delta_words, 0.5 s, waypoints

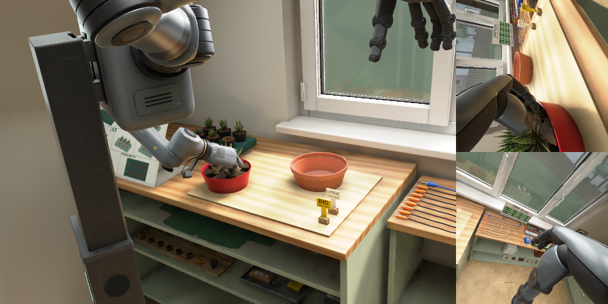R 272 159 745, 0 100 0, 90 0 44, 96, tips 17 -13 122, 29 106 123, 6 107 125, -18 107 121. L -61 629 1329, 8 75 65, -99 0 12, 7, tips 18 -35 122, 25 -58 123, 6 -59 124, -13 -40 61. Base. Camera 1520, -4 39 92, 99 10 0

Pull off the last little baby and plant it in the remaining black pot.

R right 0t500500500i500500500m500500500r500500500 L up 16 close 6t500491497i500505499m500507497r500499497 B500500500
